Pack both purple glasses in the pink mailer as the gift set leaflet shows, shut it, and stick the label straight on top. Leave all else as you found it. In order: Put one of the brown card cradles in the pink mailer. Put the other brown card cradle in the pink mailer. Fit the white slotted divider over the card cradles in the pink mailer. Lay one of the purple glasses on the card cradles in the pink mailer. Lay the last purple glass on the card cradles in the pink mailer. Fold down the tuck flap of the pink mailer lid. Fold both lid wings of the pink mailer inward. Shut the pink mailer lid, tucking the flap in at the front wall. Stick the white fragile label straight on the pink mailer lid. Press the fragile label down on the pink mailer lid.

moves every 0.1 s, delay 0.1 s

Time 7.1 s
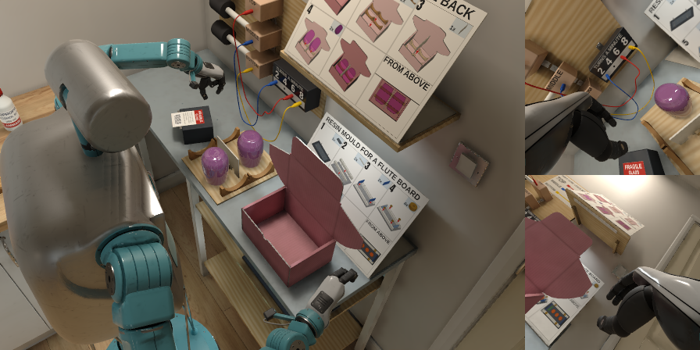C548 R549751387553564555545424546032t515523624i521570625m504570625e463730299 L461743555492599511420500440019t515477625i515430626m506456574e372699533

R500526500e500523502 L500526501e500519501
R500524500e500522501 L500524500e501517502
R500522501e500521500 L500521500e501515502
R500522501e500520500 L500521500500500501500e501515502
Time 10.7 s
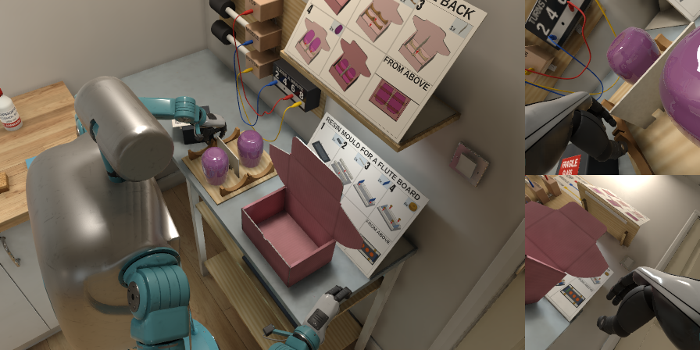C548 R549771387553564555545423546032t515523624i521570625m504570625e462751299 L460792553492599511420500440019t515477625i515430626m506456574e372736527

Lt500494500i500506500
Lt500494500
Lt500495500i500506500
Lt500495500i500506500
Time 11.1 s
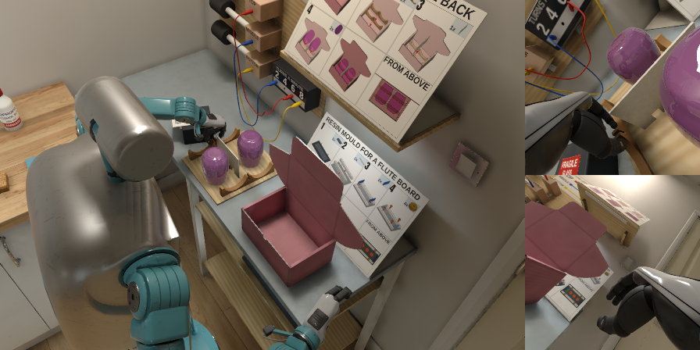C548 R549771387553564555545423546032t515523624i521570625m504570625e462751299 L460792553492599511420500440011t515472625i515435626m506456574e372736527

Lt500496500i500506500
Lt500499500i500502500
Lt500494498i501507498m500500499
Lt501488496i502513495m500500497
Lt502484495i503516494
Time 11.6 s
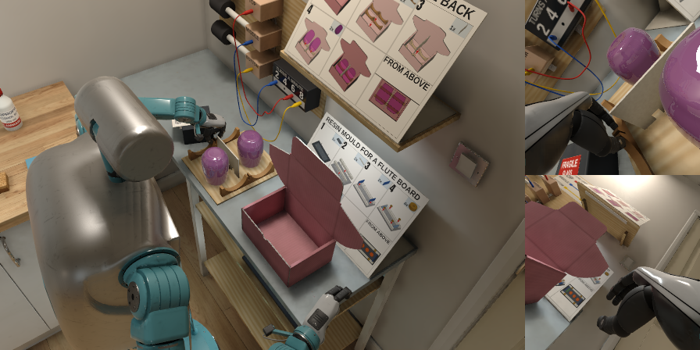C548 R549771387553564555545423546032t515523624i521570625m504570625e462751299 L460792553492599511420500440007t515469625i515439626m506456574e372736527

Lm500500497
Lt502483495i503515495m500500497
Li502515495m500500497
Lm500500497
hold
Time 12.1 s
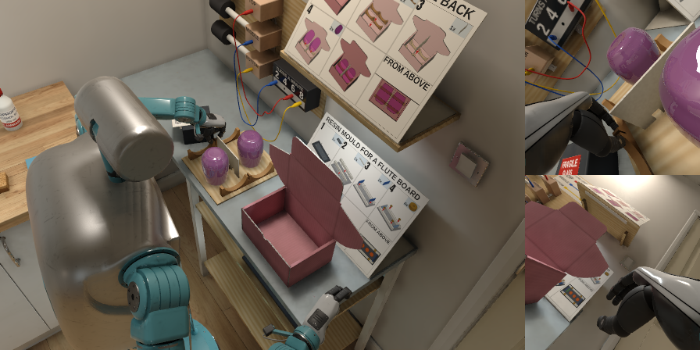C548 R549771387553564555545423546032t515523624i521570625m504570625e462751299 L460792553492599511420500440005t515468624i516440625m506456569e372736527

Lm500500497
hold
hold
L500487500m500500497
L500472500
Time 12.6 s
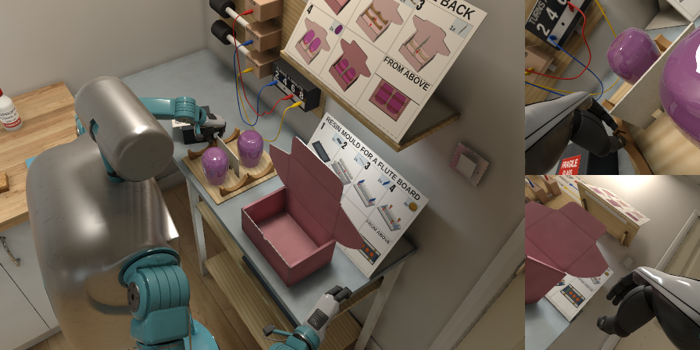C548 R549771387553564555545423546032t515523624i521570625m504570625e462751299 L460792553492599511420500441005t515468624i515440625m506456566e372736527

L500461499500501501500
L500457498501503502500m500499499
L503452493501509504500
L505451487501514506500
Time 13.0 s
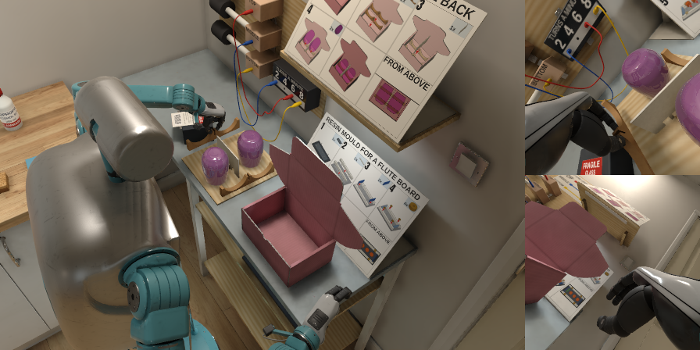C548 R549771387553564555545423546032t515523624i521570625m504570625e462751299 L460777553491599512419500442005t515468624i515440625m507456563e371727531

L507453478500517505500
L509460469499518504500
L511467461499519503500
L513473456498519502500
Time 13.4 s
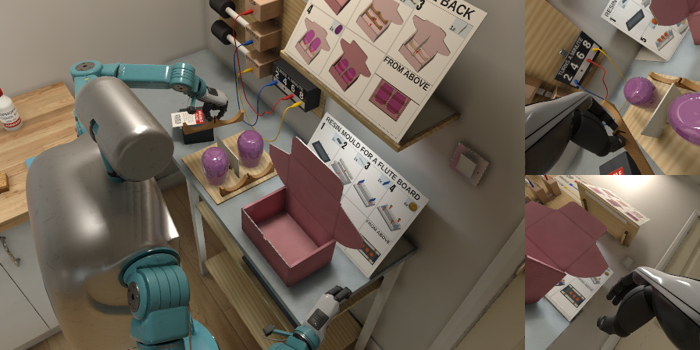C548 R549771387553564555545423546032t515523624i521570625m504570625e462751299 L463758544488598515408494462006t515468624i515440625m507455563e374714535

L515479452497519500500
L516484450497519499500
L518488449498519499500
L519490449498519498500
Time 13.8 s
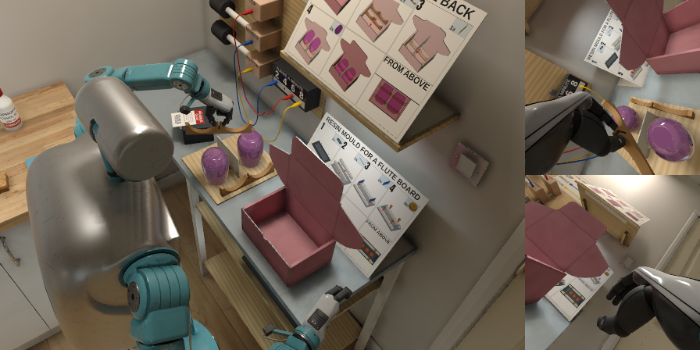C548 R549771387553564555545423546032t515523624i521570625m504570625e462751299 L469748524491598516401493490006t515468624i515440625m507455563e385723537

L521492449498518498500
L522494449499518498500
L523496450499519497500
L524497450499519497500
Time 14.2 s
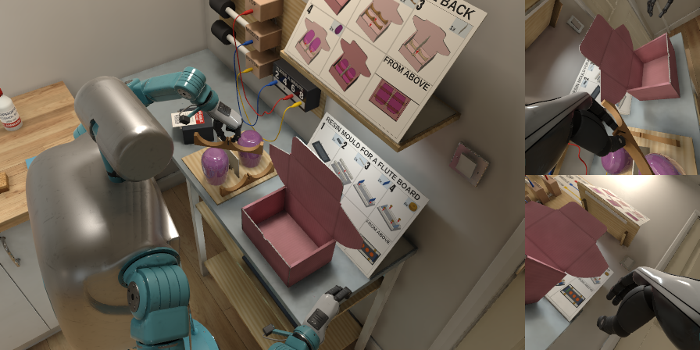C548 R549771387553564555545423546032t515523624i521570625m504570625e462751299 L478745503498599516402495517006t515468624i515440625m507455563e404732535

L525499451499519498500
L527500452499519498500
L527502453499519498500
L528503453500519498500
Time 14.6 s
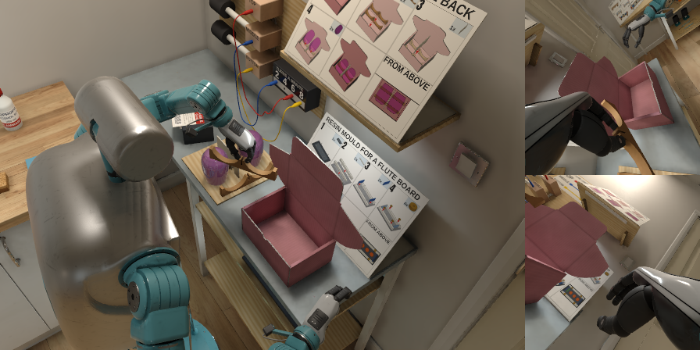C548 R549771387553564555545423546032t515523624i521570625m504570625e462751299 L489744481506599514410499544006t515468624i515440625m507455563e424736529

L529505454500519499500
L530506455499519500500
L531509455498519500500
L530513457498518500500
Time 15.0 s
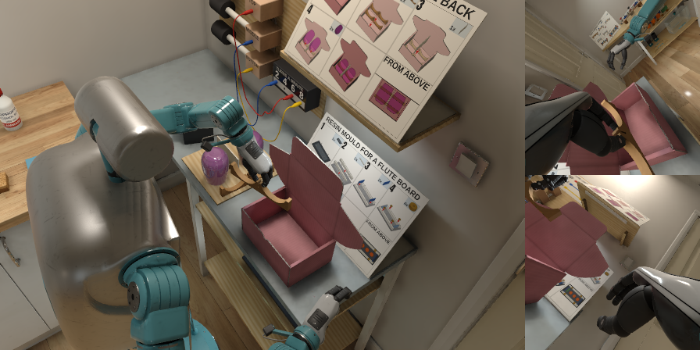C548 R549771387553564555545423546032t515523624i521570625m504570625e462751299 L502746462510599512426499567006t515468624i515440625m507455563e442738518

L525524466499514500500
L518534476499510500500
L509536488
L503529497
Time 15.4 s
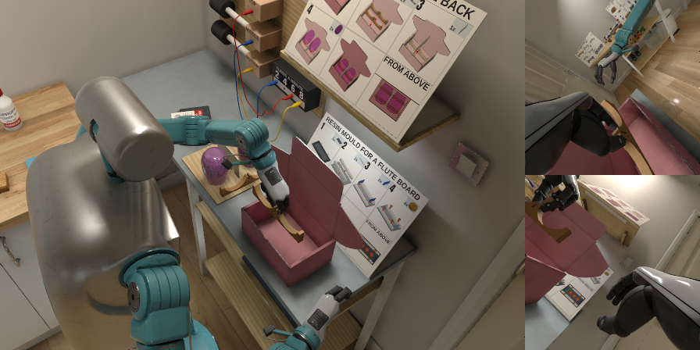C548 R549771387553564555545423546032t515523624i521570625m504570625e462751299 L512753447511599509441499581006t515468624i515440625m507455563e450741507

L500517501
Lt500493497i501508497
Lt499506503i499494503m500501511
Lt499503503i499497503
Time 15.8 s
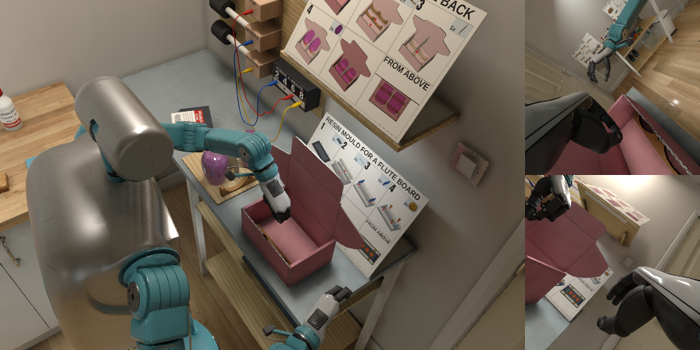C548 R549771387553564555545423546032t515523624i521570625m504570625e462751299 L513763445512599508443500582000t516459622i517448623m507455563e448745506

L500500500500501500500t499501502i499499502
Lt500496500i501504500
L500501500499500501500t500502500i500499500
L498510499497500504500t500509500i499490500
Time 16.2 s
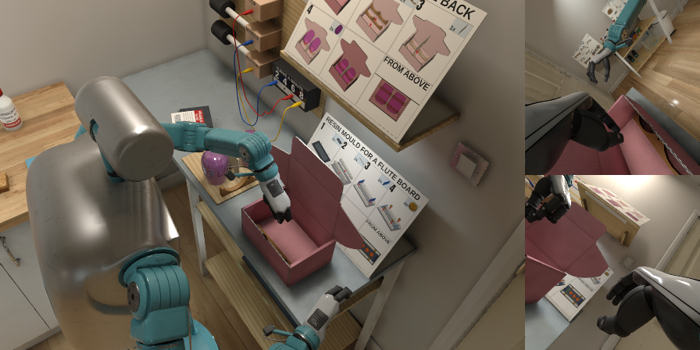C548 R549771387553564555545423546032t515523624i521570625m504570625e462751299 L513763445512599508444500583000t515462625i516445626m507456574e448745506

L496519497495500508500t500515500i498483500
L494525497494500510500t500517500i499481500
L495526497494501509500t500513500
L496527497494501508500
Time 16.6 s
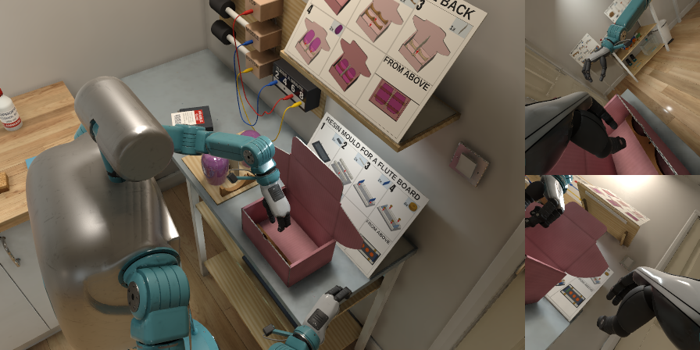C548 R549771387553564555545423546032t515523624i521570625m504570625e462751299 L512769444504600503444500583010t515471625i515435626m507456574e446748505

L496528497495500506500
L497529498497500505500
L498529499498500504500
L499529499498500502500
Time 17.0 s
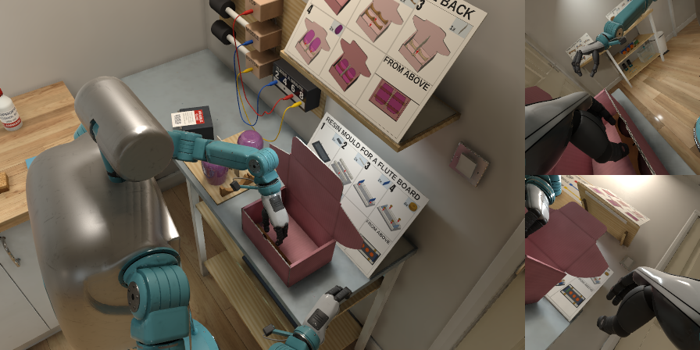C548 R549771387553564555545423546032t515523624i521570625m504570625e462751299 L509781443493600495444501583025t515481624i515425626m507456574e443752503

L498528499498500502500
L499525499
L500521500
L500518500
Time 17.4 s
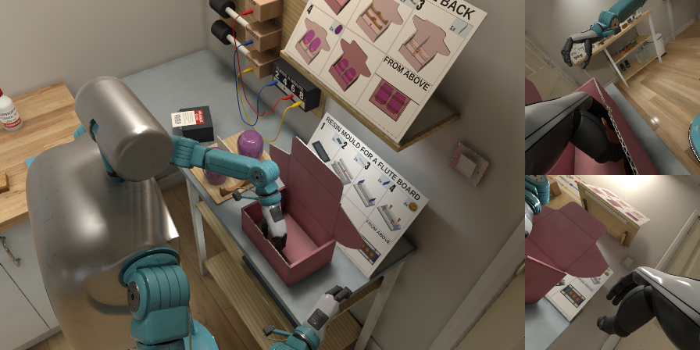C548 R549771387553564555545423546032t515523624i521570625m504570625e462751299 L509793442489599492445500583025t515481624i515425626m507456574e441756501

L500515500
L503509502501500499500
L506503504502500498500
L510500506503500496500
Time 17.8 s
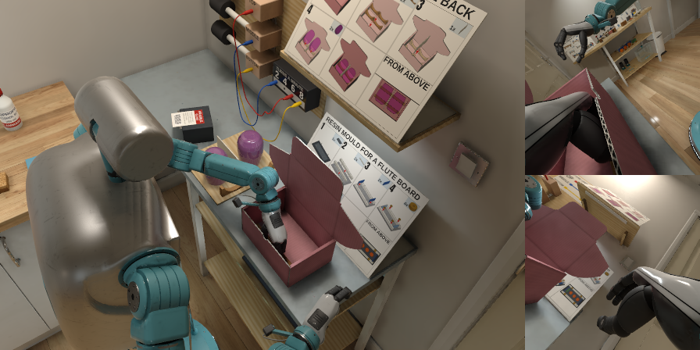C548 R549771387553564555545423546032t515523624i521570625m504570625e462751299 L509800443489599492445500583025t515481624i515425626m507456574e440758500

L512499508503500494500
L515499510504500493500
L517500512506500492500
L518500512506500491500
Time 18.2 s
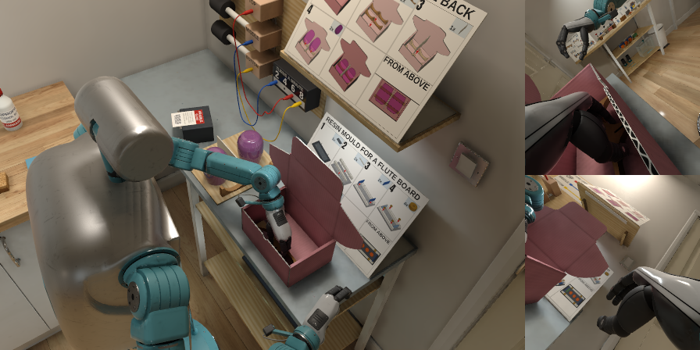C548 R549771387553564555545423546032t515523624i521570625m504570625e462751299 L514800446497600497445501583025t515481624i515425626m507456574e441756500

L518500512506500490500
L519500512506500490500
L518500512506500491500
L516500511506500492500
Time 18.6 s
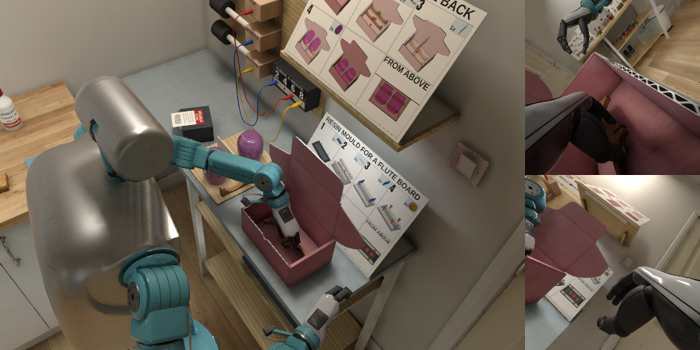C548 R549771387553564555545423546032t515523624i521570625m504570625e462751299 L523800452510599506445501583025t515481624i515425626m507456574e442755500

L513500509505500493500t500496500i500504500
L506500503503500495500i500504499
L499500498t501489498i501510498m500500498
L494500496t500499500i500501500m500501500
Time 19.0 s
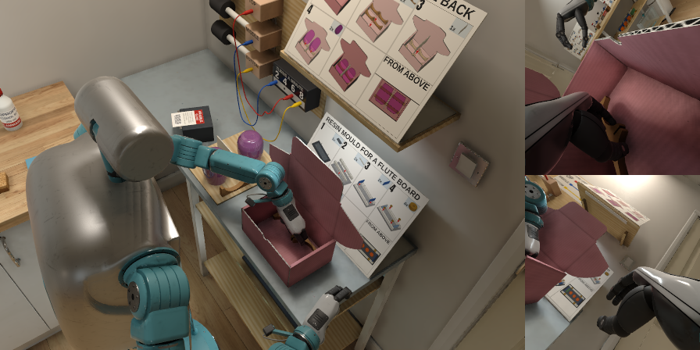C548 R549771387553564555545423546032t515523624i521570625m504570625e462751299 L528800455520597513445500583022t515479625i515428626m507456574e443755500

L494500497t500495499i500505499m500500499
L496501498t499502501i499498501m500500501
Lt500497500i500503500
Lt500502501i500498501
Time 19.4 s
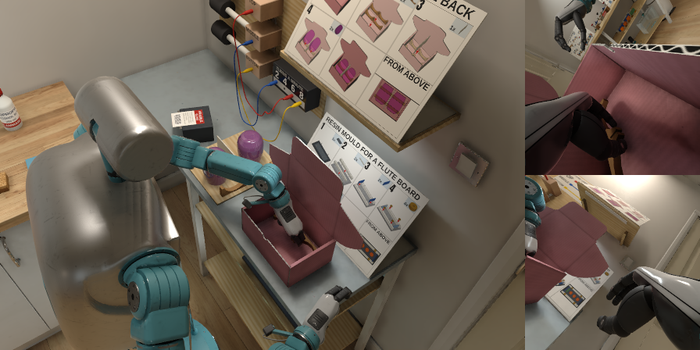C548 R549771387553564555545423546032t515523624i521570625m504570625e462751299 L526800454520597513445500583014t515474624i515433625m507456573e442755501

Li500499500
Lt500502500
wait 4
L500500499
L500500498500501500500t500497500i500502500
Lt500495500i500504500
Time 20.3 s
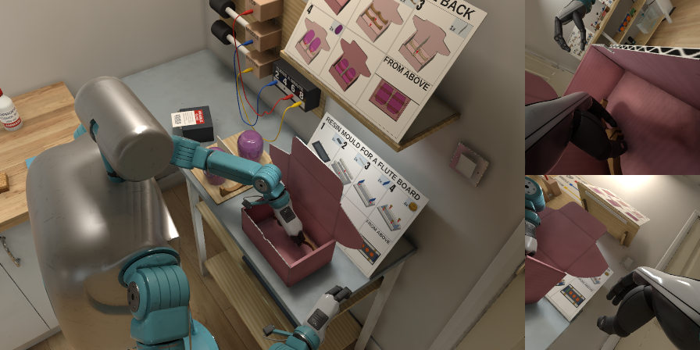C548 R549771387553564555545423546032t515523624i521570625m504570625e462751299 L526800454520597513445500583017t515475624i515431625m507456574e442756501

L500500500500501500500
Lt500496500i500504500
Lt500496500i500504500
Li500504500
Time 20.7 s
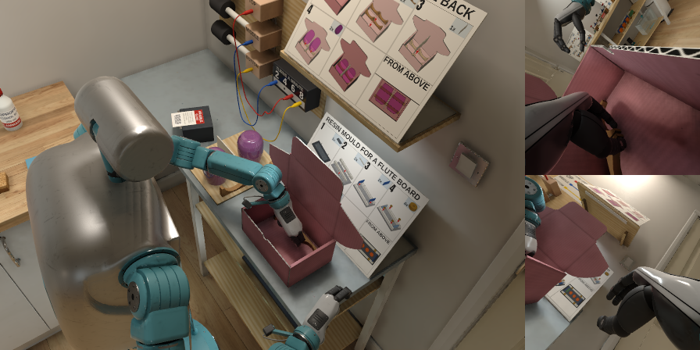C548 R549771387553564555545423546032t515523624i521570625m504570625e462751299 L526800454520597513446500584010t515471624i516435625m507456574e442755501

Lt500496500i500504500
Lt500499499i500502499
Lm500500499
Lm500500498
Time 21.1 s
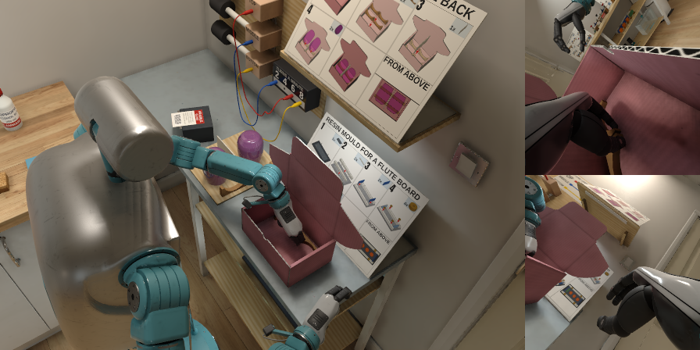C548 R549771387553564555545423546032t515523624i521570625m504570625e462751299 L526800454520597513446500584007t515469624i515437625m507456574e442755501

Li500501500
hold
hold
hold
L500496500
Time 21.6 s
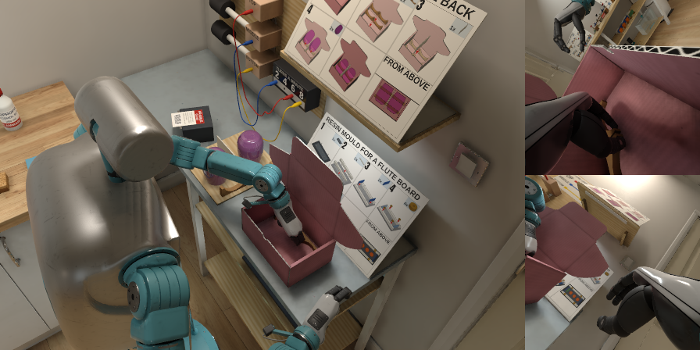C548 R549771387553564555545423546032t515523624i521570625m504570625e462751299 L526800454520597513446500584008t515469624i515437625m507456572e442755501

L500492500m500500499
L500490500
L500490500
L500490500t500499500
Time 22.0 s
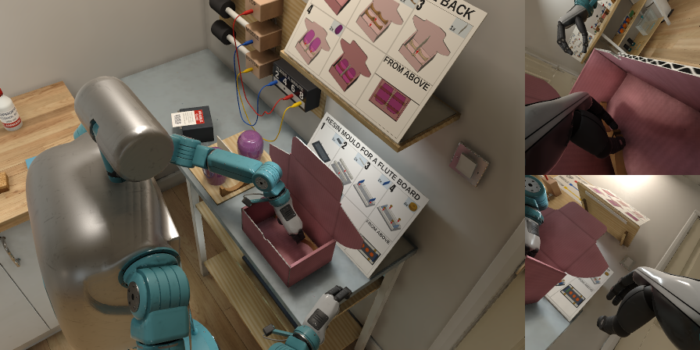C548 R549771387553564555545423546032t515523624i521570625m504570625e462751299 L526797454521597513446500584007t515469624i515438625m507456571e442755501

L500491500
L500491500t500500501i500501500m499500503
L500491500t499497501i500504501
L500490500i500504500
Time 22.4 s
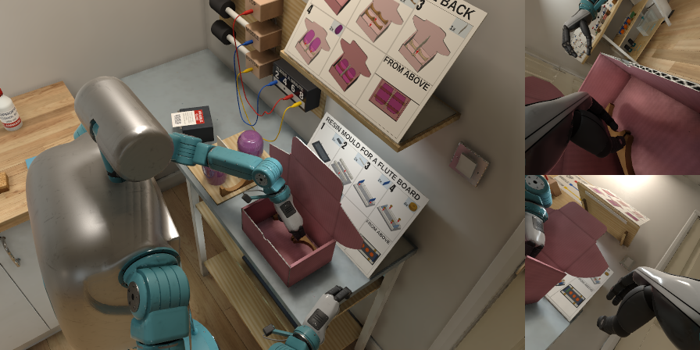C548 R549771387553564555545423546032t515523624i521570625m504570625e462751299 L526793454521597513446500584006t516468624i516438625m506456572e443754502

L500491500t500495500i501505500m500500501
L500495500t500495500i501507500
Lt500495500
Lt500495500i501506499
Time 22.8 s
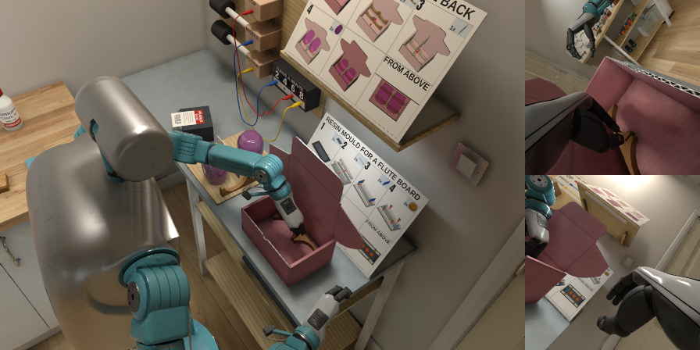C548 R549771387553564555545423546032t515523624i521570625m504570625e462751299 L526790454521597513446500584000t515463625i516444626m506456574e443752503

Lt500495500
L500501500t500502500i499496500
L500504500t500509500i498489500
L499506499501499499500t500515499i498484500
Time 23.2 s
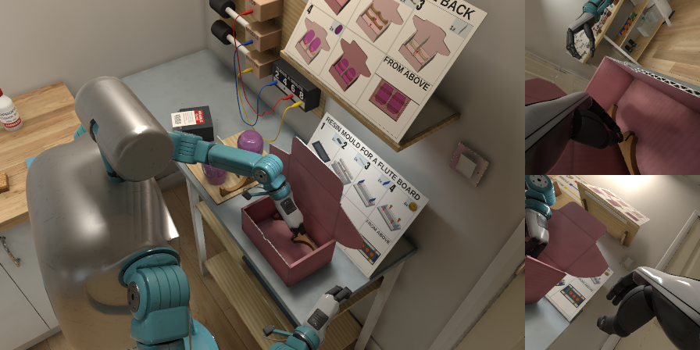C548 R549771387553564555545423546032t515523624i521570625m504570625e462751299 L526790454521597513446500584000t515461625i516446626m506456574e443752503

L499507499i499488500
L500507499
L500507500500499500500t500503500
L500508500
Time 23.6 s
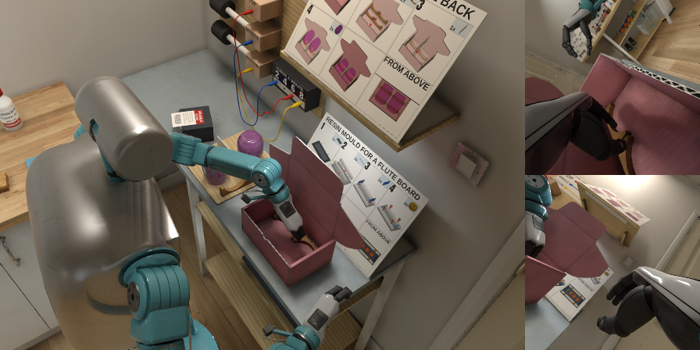C548 R549771387553564555545423546032t515523624i521570625m504570625e462751299 L526793453521597514445500584015t515474624i515433626m506456574e443754502

L499508500501499500500
L500508500
L500508500
L500509500
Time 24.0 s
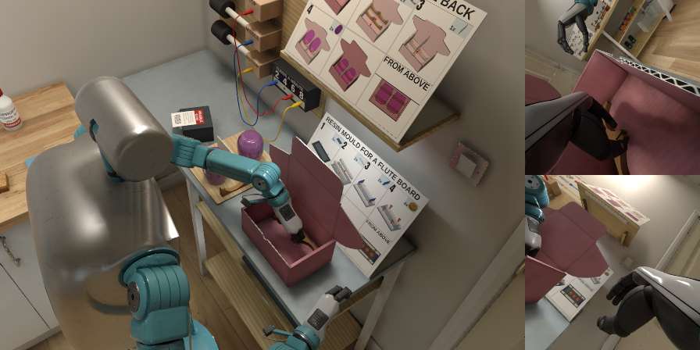C548 R549771387553564555545423546032t515523624i521570625m504570625e462751299 L526797454521597515444499583016t515475624i515432626m506456574e442755501

L500508500
L500507500
hold
hold
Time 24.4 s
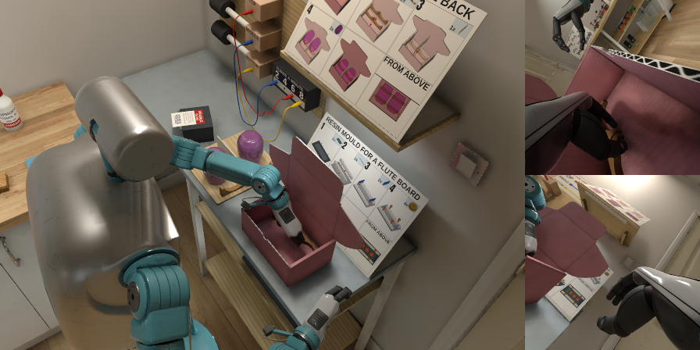C548 R549771387553564555545423546032t515523624i521570625m504570625e462751299 L526800453521597515444499583016t515475624i515432626m506456574e441756500

L500500500t500498500i500502500
Lt500495500i500506500
Lt500495500i500506500
Lt500495500i500507500
Lt500496500i501507500
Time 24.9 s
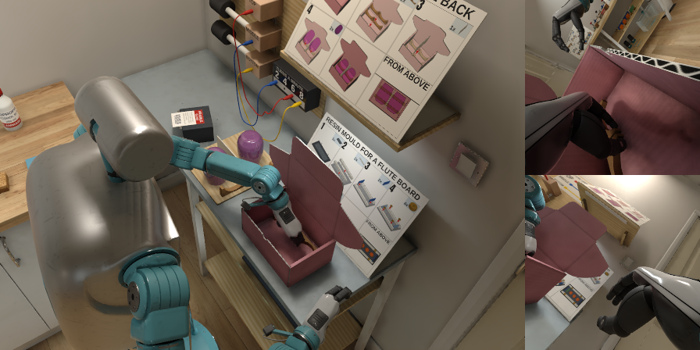C548 R549771387553564555545423546032t515523624i521570625m504570625e462751299 L526800453521597515444499583010t515471624i515437626m506456574e441756500

Lt500499500i501503499
Lt500495499i501506498m500500499
Lt501491497i502509496m500500497
Lt501489497i501510497
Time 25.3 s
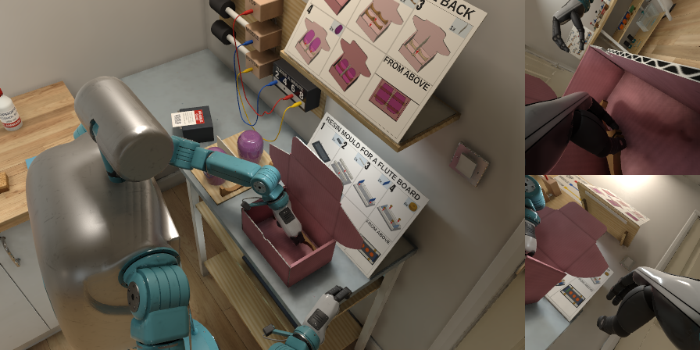C548 R549771387553564555545423546032t515523624i521570625m504570625e462751299 L526800453521597515444499583008t515471625i516440626m506456574e441756500

Lt501488497i501511497m500500497
Lt501489497m500500497
Lm500500497
Lm500500497
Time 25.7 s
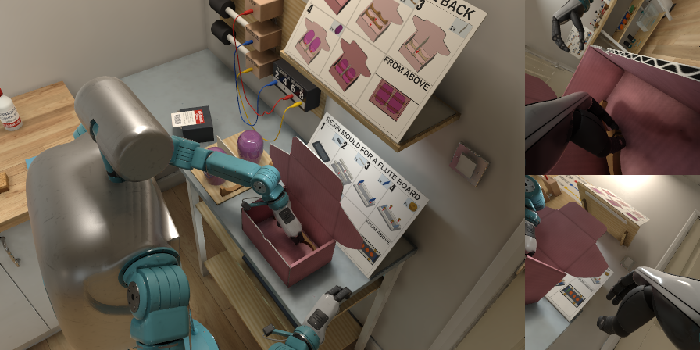C548 R549771387553564555545423546032t515523624i521570625m504570625e462751299 L526800453521597515444499583006t515469624i516441626m506456570e441756500

hold
Lm500500497
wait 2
L500493500m500500497
L499485499
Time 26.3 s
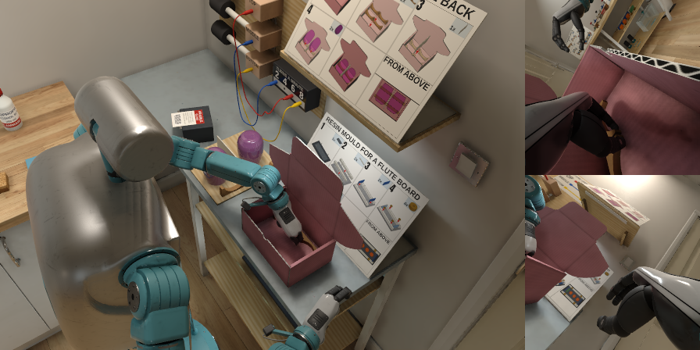C548 R549771387553564555545423546032t515523624i521570625m504570625e462751299 L526800453521597515444499583006t515469624i516441626m506456566e441756500

L497477498
L495473497
L493470496
L492468495
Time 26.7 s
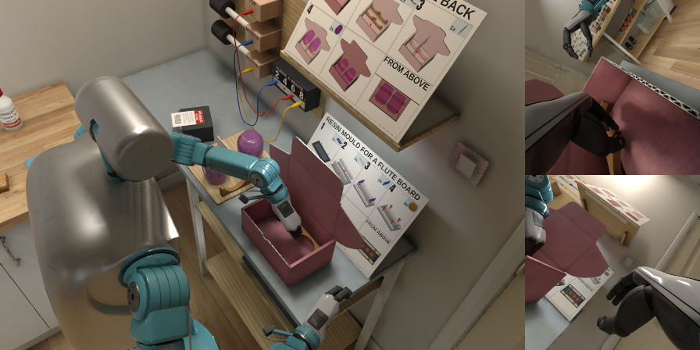C548 R549771387553564555545423546032t515523624i521570625m504570625e462751299 L524790452521597515444499583006t515469624i516441626m506456564e442754502

L491468495
L491469495500500500500
L493473496
L494479496
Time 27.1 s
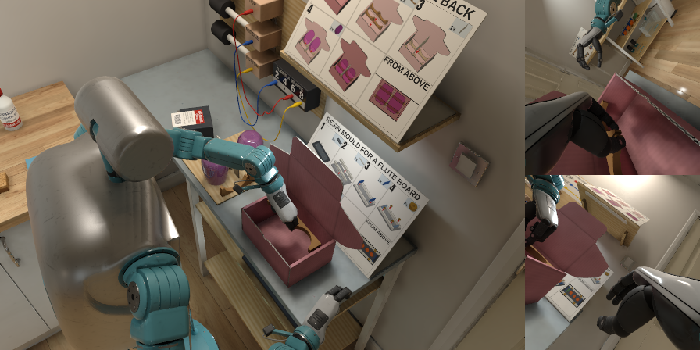C548 R549771387553564555545423546032t515523624i521570625m504570625e462751299 L521776450522596515444500583006t515469624i516441626m506456564e444751505

L496488498
hold
L500500500
hold
hold
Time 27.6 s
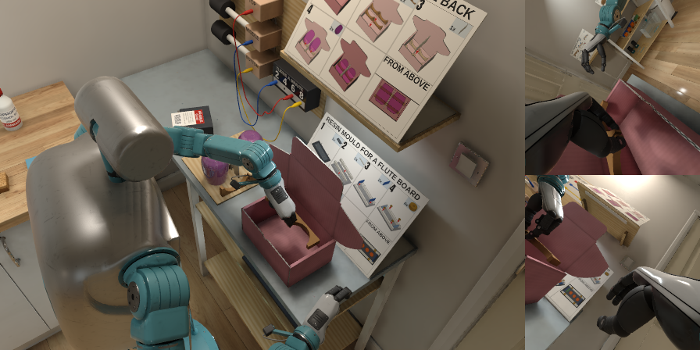C548 R549771387553564555545423546032t515523624i521570625m504570625e462751299 L519772450521597515444500583006t515469624i516441626m506456564e445749505

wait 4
L489492503495498499500
L478483507491496499500
L469479511487494499500
L465480513485492499500t502488497i502512496m500499499
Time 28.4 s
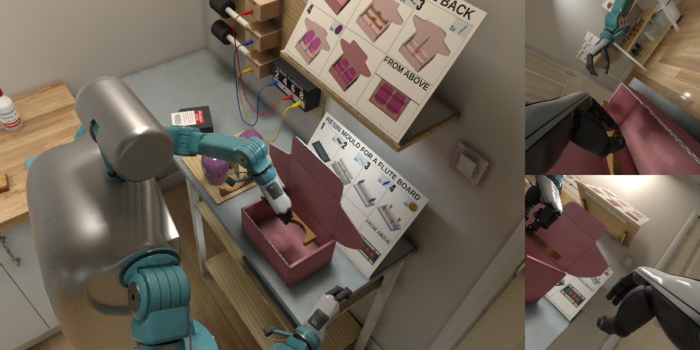C548 R549771387553564555545423546032t515523624i521570625m504570625e462751299 L515769451522597509442506581006t515469624i516440626m506456564e441750508

L465484513484491499500
L468489513483490500500
L472495513484490500500
L475499513484489500500
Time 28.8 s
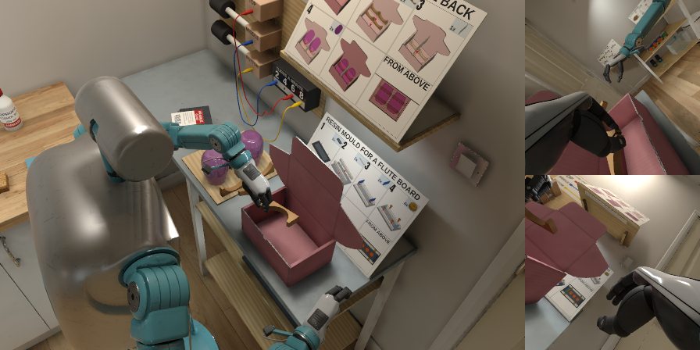C548 R549771387553564555545423546032t515523624i521570625m504570625e462751299 L502762455524597492434522571006t516469624i516441626m506455563e423754516

L478502512484489501500
L480505512485489501500
L482507512485489501500
L484508512485489502500
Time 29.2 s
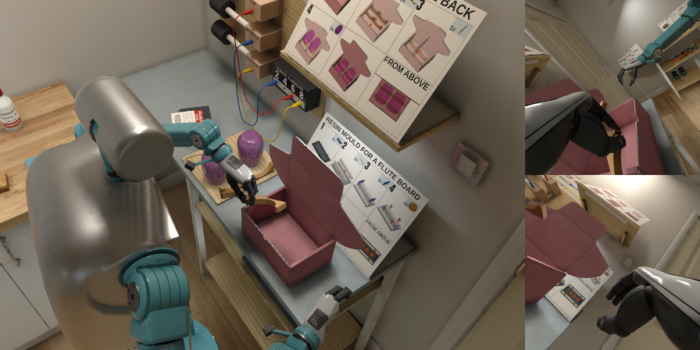C548 R549771387553564555545423546032t515523624i521570625m504570625e462751299 L491762460527592471422538550006t516469624i516441626m506455563e403756519

L486508512485489502500
L487509512485488502500
L489509511485488502500
L490509511486488502500
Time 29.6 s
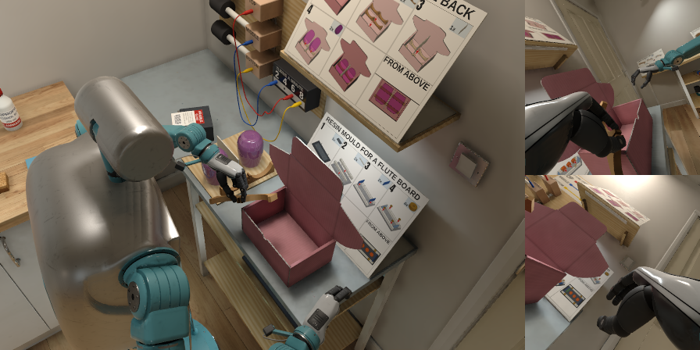C548 R549771387553564555545423546032t515523624i521570625m504570625e462751299 L485765465530585456415545527006t516469624i516441626m506455563e385756518

L492510512486488502500
L493510511485488502500
L494510511486488503500
L495510511486488503500
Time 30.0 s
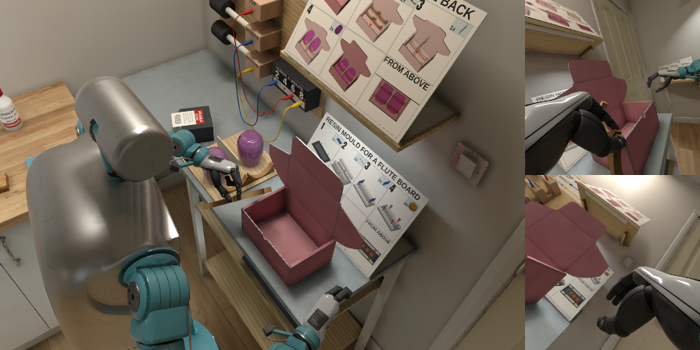C548 R549771387553564555545423546032t515523624i521570625m504570625e462751299 L481768469537575445411545501006t516469624i516441626m506455563e373755514

L497509511486487503500
L498509512486487504500e486510477
L500510511487487504500
L502510511487487504500
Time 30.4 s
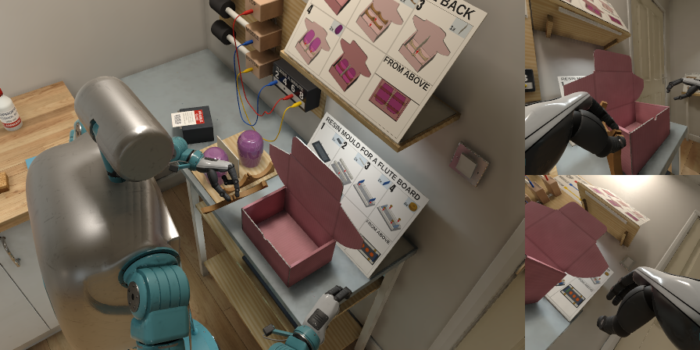C548 R549771387553564555545423546032t515523624i521570625m504570625e462751299 L480772474545564438411538476006t516469624i516441626m506455563e366757506

L504509511487487504500
L505509511487487504500
L507509510488486504500
L509509510489486505500
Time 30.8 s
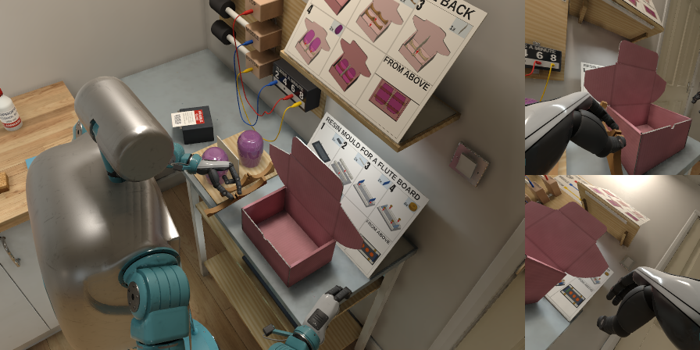C548 R549771387553564555545423546032t515523624i521570625m504570625e462751299 L482775478553554435416526453006t516469624i516441626m506455563e364763495

L512509510489485506500
L515510511490485506500
L517512510491485506500
L518515509492486506500e524514467
